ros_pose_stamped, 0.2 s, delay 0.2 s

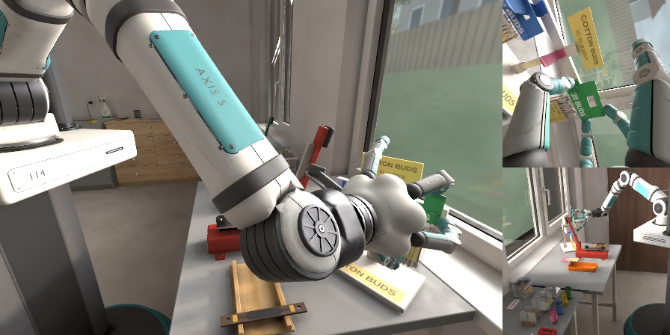R 810 22 218, 66 74 -16, 74 -59 31, 68, tips 0 -43 147, 98 -32 140, 22 32 146, -26 36 147, -98 -32 140. Base. Camera 660 -343 386, -25 92 -32, 97 25 -2
pose: {position: {x: 0.8097, y: 0.0215, z: 0.2179}, orientation: {x: -0.637, y: -0.418, z: -0.625, w: 0.168}}
gripper: {position: 0.0681}
thumb: {thumb_x: 0.0000, thumb_y: -0.0426, thumb_z: 0.1466}
index: {index_x: 0.0978, index_y: -0.0315, index_z: 0.1402}
middle: {middle_x: 0.0219, middle_y: 0.0316, middle_z: 0.1457}
ring: {ring_x: -0.0264, ring_y: 0.0364, ring_z: 0.1474}
little: {little_x: -0.0976, little_y: -0.0317, little_z: 0.1404}
base: {forward: 0.0000, left: 0.0000, turn_left: 0.000}

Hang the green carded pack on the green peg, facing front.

pose: {position: {x: 0.8148, y: 0.0211, z: 0.1535}, orientation: {x: -0.595, y: -0.422, z: -0.651, w: 0.209}}
gripper: {position: 0.0534}
thumb: {thumb_x: 0.0000, thumb_y: -0.0376, thumb_z: 0.1455}
index: {index_x: 0.0976, index_y: -0.0314, index_z: 0.1404}
middle: {middle_x: 0.0219, middle_y: 0.0306, middle_z: 0.1457}
ring: {ring_x: -0.0230, ring_y: 0.0296, ring_z: 0.1457}
little: {little_x: -0.0971, little_y: -0.0316, little_z: 0.1407}
base: {forward: -0.0001, left: 0.0000, turn_left: 0.000}
